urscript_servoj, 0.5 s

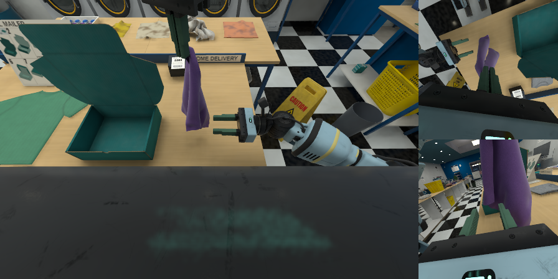R joints 55 45 -62 108 -37 34 -89, 408 -25 180, 3 100 -2, 100 -3 -1, 45. L joints 140 19 -100 88 -59 93 37, 449 57 395, 0 1 -100, 52 86 0, 2. Torso joints 476. Base. Head 0 60. Camera 131 0 560, 50 0 -87, 0 -100 0
servoj([0.9604, 0.7860, -1.0777, 1.8920, -0.6471, 0.5917, -1.5552]) # right
rq_move(151) # right
servoj([2.4518, 0.3237, -1.7410, 1.5395, -1.0211, 1.6242, 0.6397]) # left
rq_move(251) # left
set_torso([0.476])
set_base([0.000, 0.000, 0.0000])
set_head([-0.0013, 1.0486])

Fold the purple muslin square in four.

servoj([0.9778, 0.7844, -1.0968, 1.9052, -0.6624, 0.5701, -1.5281]) # right
rq_move(138) # right
servoj([2.4518, 0.3236, -1.7409, 1.5395, -1.0211, 1.6243, 0.6388]) # left
rq_move(255) # left
